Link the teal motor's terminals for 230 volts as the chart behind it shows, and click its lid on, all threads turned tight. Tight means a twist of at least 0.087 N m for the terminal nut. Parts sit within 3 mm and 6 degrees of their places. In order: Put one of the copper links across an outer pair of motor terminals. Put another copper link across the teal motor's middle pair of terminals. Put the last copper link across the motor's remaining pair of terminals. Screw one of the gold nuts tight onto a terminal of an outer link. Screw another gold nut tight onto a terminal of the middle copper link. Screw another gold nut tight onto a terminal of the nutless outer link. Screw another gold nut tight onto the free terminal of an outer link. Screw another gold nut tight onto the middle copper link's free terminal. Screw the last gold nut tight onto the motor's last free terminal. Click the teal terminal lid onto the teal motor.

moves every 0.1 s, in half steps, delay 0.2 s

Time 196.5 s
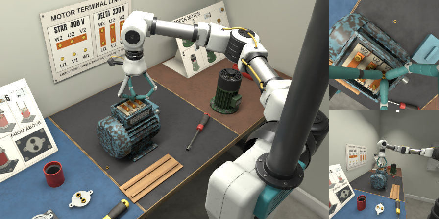C540 R482691485500600500560500580006t500490668i508505668m492505668e571628486

Ri496498496
hold
Ri496497497
Ri495497497m506496497
Rt500504498i494496496m507495496
Ri493496496m508495496
Rt500505497m509495495
Rt500506497i492495495m509494495
Rt500507496i491495494m510494494
hold
Rt500508495i490494493m512493493
hold
Rt500509495i488493493m513492492
hold
Rt500510494i487492492m514491491
Rt500511493i486492491m515491490
hold
Rt500512493i485491490m517490489
hold
Rt500513492i483490489m518489488
hold
Rt500514491i482489488m519488487
Rt500515490i481489487m520488486
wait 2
R500498497500506500500
R500498497500514500500
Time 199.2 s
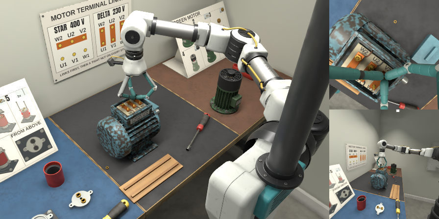C540 R482691485500600500559500580004t500492666i507504667m492505667e571628486

R500498497500520500500
R500498497500522500500
R500498497500522500500
R500498497500520500500
R500498497500520500500
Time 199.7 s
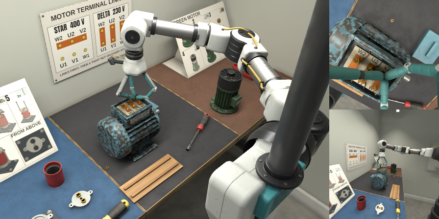C540 R482691485500600500569500572004t500492666i507504667m492505667e571628486

R500498497500520500500
R500498497500518500500
R500498497500514500500e503494500
R500498497500510500500
R500498497500508500500
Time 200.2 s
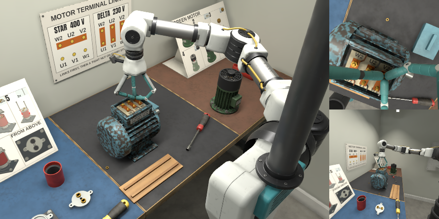C540 R482691485500600500578500563004t500492666i507504667m492505667e571628486

R500500497500508500500
R500498497500508500500
R500498497501508499500
R500498497501508499500
R499500496500508500500
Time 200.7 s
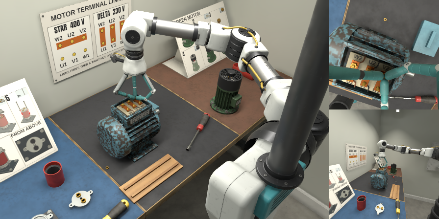C540 R482691485500600500581500558004t500492666i507504667m493505667e571627486

R500500497501508501500
R500500497501508501500
R500498497500506500500
hold
R500500497500504500500
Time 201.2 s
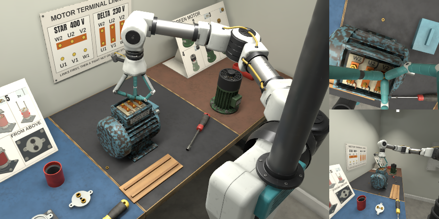C540 R482691485500600500584500554004t500492666i507504667m493505667e571627486

hold
R500500497500502500500
hold
Rt500512493i484493491m515489490
Rt500504498i494497498m506496497
Rt500499500i500500501m500500501
Rt500498500i501501500m499501500
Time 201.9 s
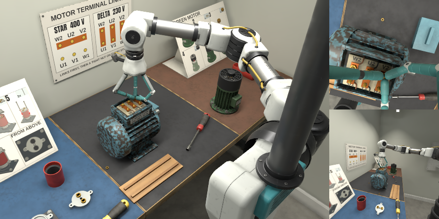C540 R482691485500600500585500553004t500492666i508504667m493505667e571627486

Rt500498500i502501500m498501500
Rt500497500i503502500m497502500
R499498496t500494500i505503500m495503500
Rt500493501m496502500
Rt500496501m497501500
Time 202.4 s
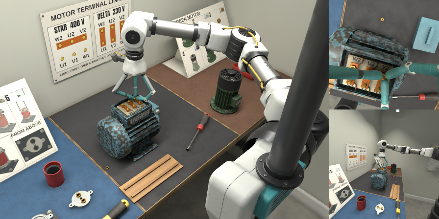C540 R482691485500600500585500553010t500489666i510505667m490507667e571627486

R500496497t500499501
hold
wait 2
R500482497
R499464493
R490436482501496499500
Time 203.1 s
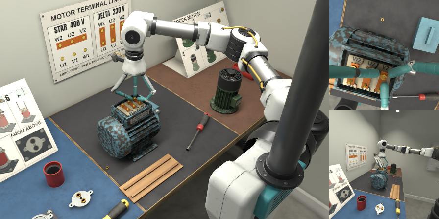C540 R482691485500600500585500553019t500484667i513507667m487509667e571627486

R477420460501492499500i500501500
R456430425503486497500
R436456391504480496500
R425498372506478494500
R422532369506476494500
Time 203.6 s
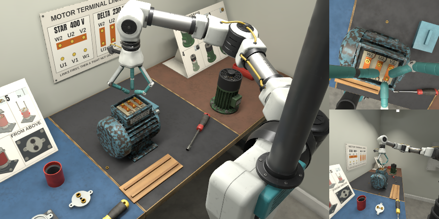C540 R478678477501600501582499557019t500484667i513508667m487509667e562620483

R429564376503478494500
R435586387501480496500
R446610404501482496500
R454628421503484497500
R470640442501486499500
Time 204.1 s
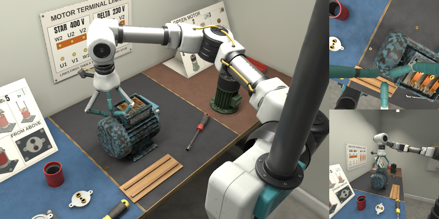C540 R462689451505600504571493570019t500484667i513508667m487509667e541625474

R483646463501488499500
R496646487
R504638501500496500500
R510610510
R510576510
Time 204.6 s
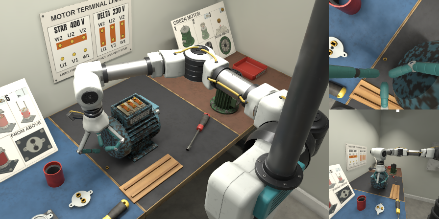C540 R457720442507600506565491576019t500484667i513508667m487509667e535641470

R506540508
R503516503
hold
hold
hold
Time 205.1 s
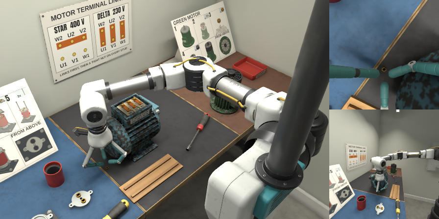C540 R458734444506600506564491576019t500484667i513508667m487509667e536647470

R500502497504492501500
R500506497510482501500
R503514497517468503500
R503522497520462503500
R504528499517468503500
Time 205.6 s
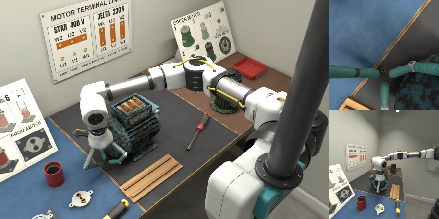C540 R459735444505599511557488581019t500484667i513508667m487509667e536646470

R503530500510480501500
R501528499
R500524497t500502500i498498500m502498500
R500514497t500504500i496497500m504497500
R500506497501500499500t500504500
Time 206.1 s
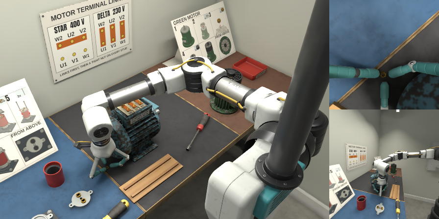C540 R459741445501598519544483588018t500484667i513508667m487508667e535647469

Rt500504501i496498500m504497500
Rt500504501i496498500m504497500
Rt500504501i496498500m504498500
Rt500499500i499499500m501500500
Rt500502498i496498497m504498497
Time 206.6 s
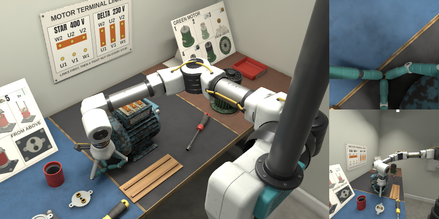C540 R459742444502598519544482588005t500491668i508505668m492504668e534648469

Ri495497497m505498497
Rt500503498
Rm504498498
hold
Rm505498497
Rt500503499i494497497m506497497
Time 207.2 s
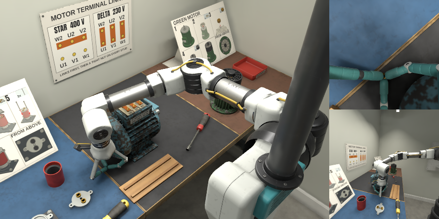C540 R459742445502598519544482588004t500492665i508504667m492504667e535648469

hold
R501492499t500504498i493496496m507496496
R500482497
R497468494t500505498i492495495m508496495
R494452489
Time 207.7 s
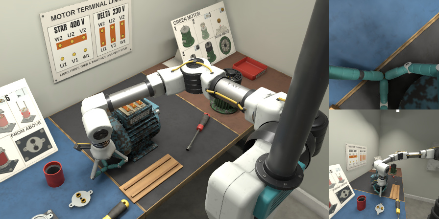C540 R459741445502598519544482588004t500492665i507504667m493504667e535647469

R489424480500498500500
R486398475499494499500
R484372473497484497500
R487360476496476496500
R494352486496464493500
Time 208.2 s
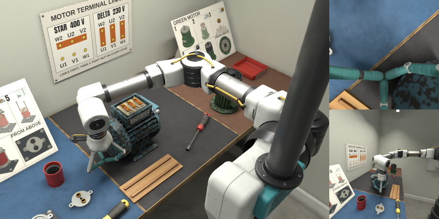C540 R457724441501598519541482590004t500492666i507504667m493504667e533638469

R503350497494454492500
R514352517491438492500
R526360534489424489500
R540378556486410489500
R553400575486400489500
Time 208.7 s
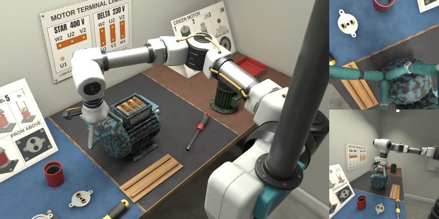C540 R458693442500599514503486599004t500492666i507504667m493504667e537623471

R563430590486394492500
R568460599487392493500
R568498599489396494500
R561526589489408497500
R544542561493438499500
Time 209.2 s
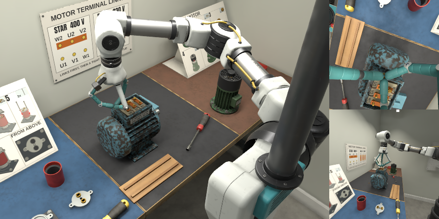C540 R472679463500600503427498568004t500492666i507504667m493504667e556620481

R526542534
R510528510
hold
hold
hold
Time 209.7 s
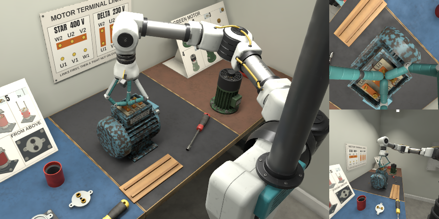C540 R477686470500600500415500553004t500492666i507504667m493504667e564625484

hold
R499500496500490500500
R499502496500478500500
R499506496500464500500e500500500
R500508497500458500500
R501510496500464500500
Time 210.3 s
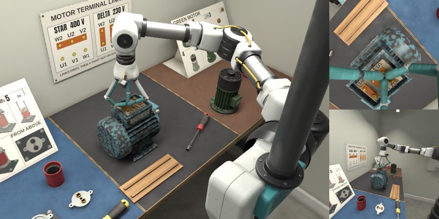C540 R476687470500600500411500546004t500492666i507504667m493504667e563626484

R501510496500474500500
R500510497
R500508497
hold
hold
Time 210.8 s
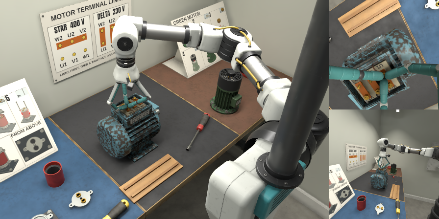C540 R476689469500600500403500526004t500492666i507504667m493504667e564626484

R499498496
Rt500506497i494495496m508497496
hold
R499498496500508500500
R500498497500548500500
R501500496501594499500
R501500496501628499500
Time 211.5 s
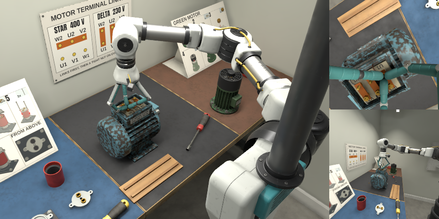C540 R477690470500600500406500534004t500492666i507504667m493504667e564627484

R501500496501642499500
R501498496500644500500
R500500494501646501500
R500500494501646501500e507494501
R500500494501646501500
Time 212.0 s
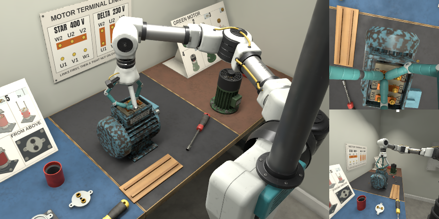C540 R477690470500600500479500598004t500492666i507504667m493504667e564626484

R500500494500644500500
R500500494500644500500
R500500494500646500500
R499500493500646500500
R499500493500646500500
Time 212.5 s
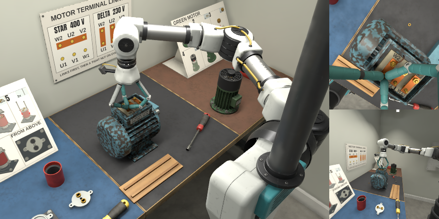C540 R477690470500600500578500563004t500493666i507505667m493505667e564625484

R497500494500644500500e500496500
R497500494501644499500
R497500494501646499500
R497500494500646500500
R499500496500646500500
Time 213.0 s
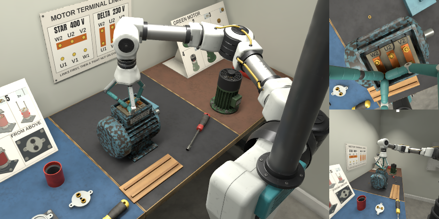C540 R477690469500600500587500450004t500493666i508505667m493505667e564624484

R499500496500646500500
R497500497500646500500e503492500
R497500497500644500500t500506496m507495496
R497500497500644500500
R497500497500646500500
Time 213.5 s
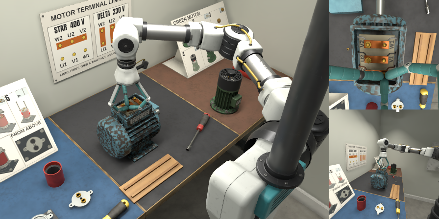C540 R477690469500600500506500400004t500492666i508504667m493504667e564623484

R497500497501638499500
R500498497500598500500
hold
R500498497500516500500
hold
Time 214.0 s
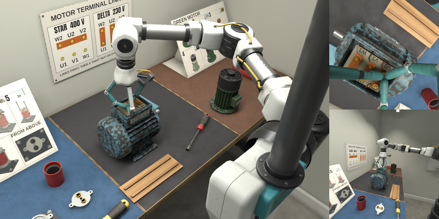C540 R477690469500600500429500430004t500492666i508504667m493504667e564622484

hold
R501498496500452500500t500505497i495496498m505497498
R501498496500402500500t500502499i498499499m502499499
R501498496500366500500t500499500i501500500m500501500
R501500496501358499500t500498500i501501500m499501500
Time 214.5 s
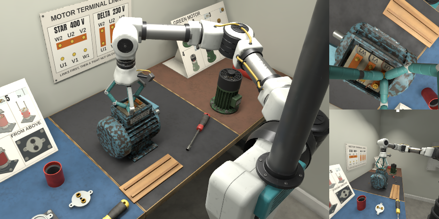C540 R477690469500600500456500410004t500492666i508504667m493504667e564623484

R500500497501356499500t500497500i502501500m498501500e500500500
R500498497500354500500t500497500i503502500m497501500
R500498497500354500500
R501498499500354500500i502501500m497502500
R501498499500354500500t500499501
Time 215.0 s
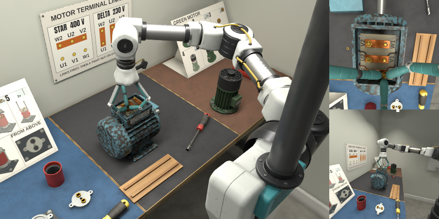C540 R477690469500600500550500413011t500488666i511506667m490505667e564623484

R501498499500354500500
R500498497500354500500t500499501i500501500
R500498497500354500500t500499501
R500498497500354500500
R500498497500354500500
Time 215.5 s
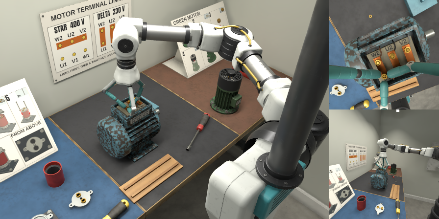C540 R477690469500600500600500505014t500487667i512507667m488507667e564625484

R500496497500354500500e500500500
R499496499500354500500
R499496499500354500500
R499498499500354500500
R500500497500356500500
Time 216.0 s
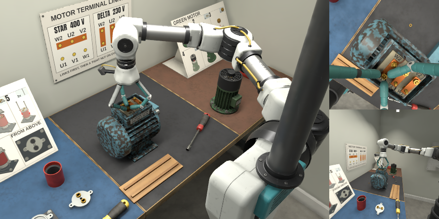C540 R477690469500600500541500591014t500486667i512507667m488507667e564625484

R499498496500356500500
R499498496500354500500
R499498496500354500500
R500498497500354500500
R499498496500362500500t500503500i498499500m502499500
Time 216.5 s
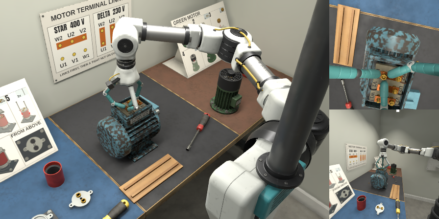C540 R477690469500600500429500571014t500486667i512507667m488507667e564627484

R500496497500398500500t500505500i496497500m504498500e500496500
R499498496500438500500t500505500m504498500
Rt500499500i496498500m504498500
Rt500499500i496498500m499500500
Rt500499500i499500500
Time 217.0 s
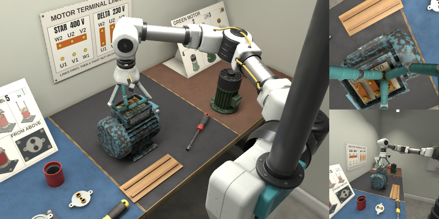C540 R477690469500600500402500520006t500490668i507504667m491505668e564627484

R500498497501500499500t500504498i498499498m503498498
Rt500506497i497498497m506497497
hold
R500498497500508500500i495497497
R500498497500550500500t500504498m506496496
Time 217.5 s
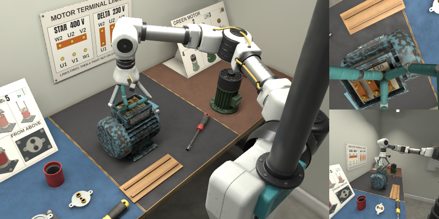C540 R477690469500600500402500519005t500491666i507504667m491505667e564626484

R501498499500596500500
R501498499500630500500
R501498499500642500500i494497496m507496496
R503498497501646501500t500505498i493496496m508495496
R501498496501648501500t500506497i492495495m508495495
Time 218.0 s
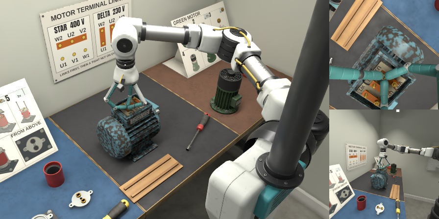C540 R477690470500600500435500576005t500491666i507504667m491505667e564626484

R501498496501648501500m509494495
R501498496500648500500e507494501
R503498494500646500500
R501498493500646500500
R501498493500646500500
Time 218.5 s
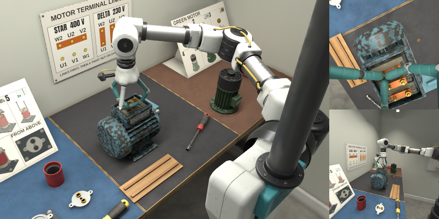C540 R477690470500600500540500592005t500492666i507504667m491506667e564626484

R501498493500648500500
R500498492501648499500
R499498493501648499500
R497498492503646500500
R497500492501646501500e503492500
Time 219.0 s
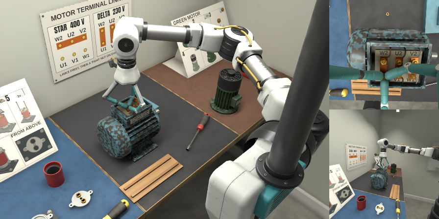C540 R477690470500600500600500505005t500492666i507504667m492506667e564625484

R497498492501646501500
R496498493500648500500
R494500494500648500500
R496500496500648500500
R496500496500646500500
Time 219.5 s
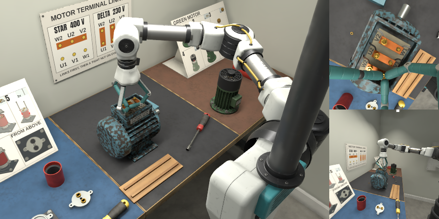C540 R477690469500600500549500413005t500492666i508504667m492506667e564624484

R496500496500646500500
R496500496501646499500
R497500497501640499500i490496495m507493495
R497498497500598500500
R497498497500552500500
